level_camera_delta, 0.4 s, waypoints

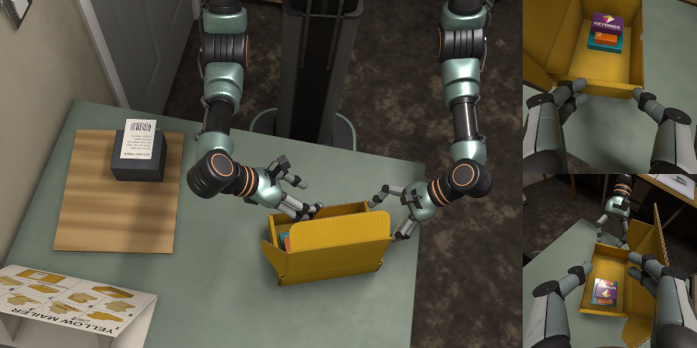R 106 1029 456, 79 60 8, 30 -26 -92, 50, tips 0 -34 145, 12 33 147, -12 33 146. L 288 1192 470, -69 72 -10, -22 -7 97, 63, tips 0 41 146, 12 -40 147, -12 -40 147. Base. Camera 1278, 1 90 44, 100 -1 0

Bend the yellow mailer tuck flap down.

R492500500500500500498t500502500i500498500m500498501 L506504504504501499499t500498500i500500501m500502500 B500500500
